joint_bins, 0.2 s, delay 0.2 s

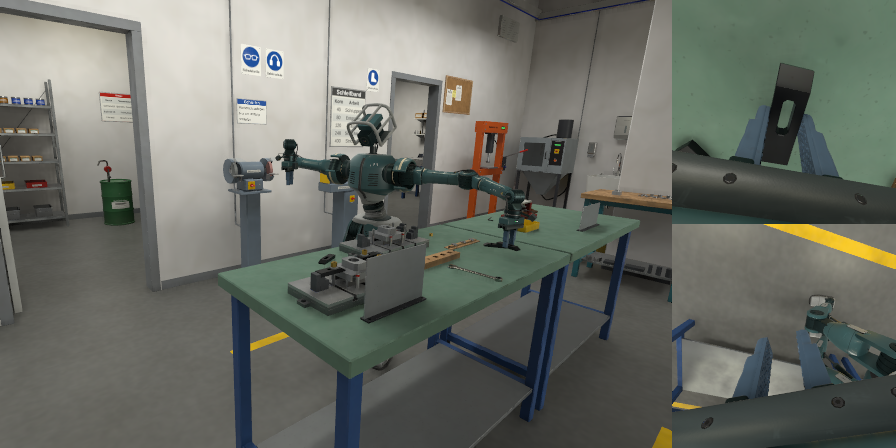R joints 120 84 -93 123 -72 110 118, 317 -361 223, 0 0 -100, -97 -24 0, 26. L joints 75 96 -87 45 -80 82 12, 209 788 57, 1 1 -100, 90 -44 1, 29. Torso joints 401. Base. Camera 1973 1058 502, -81 -54 -23, -56 83 3

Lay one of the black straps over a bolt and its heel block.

128 128 128 128 128 128 128 61 130 141 138 174 127 140 136 0 128 128 128 128
